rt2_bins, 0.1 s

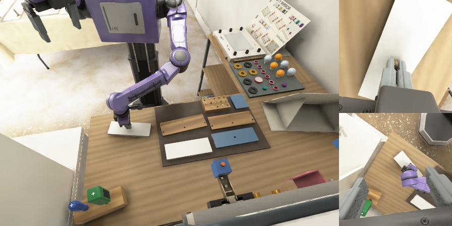R 493 -74 541, -1 -18 -98, -85 51 -8, 94. L 540 28 45, 1 0 -100, -97 -23 -1, 6. Base. Camera 953 288 799, -56 -5 -83, -6 100 -2

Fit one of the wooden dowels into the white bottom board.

0 128 128 128 128 128 128 0 128 128 127 128 128 128 255 128 128 128
